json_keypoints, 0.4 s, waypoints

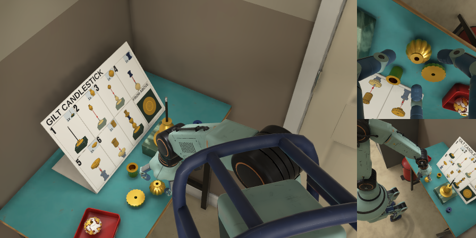R 357 -133 89, 24 -7 -97, 7 100 -6, 64, tips 0 -40 146, 35 20 146, -34 20 147. Base. Camera 1 430 1144, 30 -57 -76, -89 -47 0
{"arm": {"points": [329.1, -123.6, 205.7, 354.6, -174.2, 91.9, 360.1, -90.8, 86.9], "thumb": [0.0, -39.9, 146.5], "index": [34.6, 20.1, 146.2], "middle": [-34.3, 19.9, 146.5]}, "base": [0.0, 0.0, 0.000]}

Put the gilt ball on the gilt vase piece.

{"arm": {"points": [344.4, -123.4, 145.8, 370.5, -174.2, 32.2, 375.3, -90.5, 26.9], "thumb": [0.0, -39.4, 146.5], "index": [34.1, 20.0, 146.2], "middle": [-34.7, 19.5, 146.5]}}
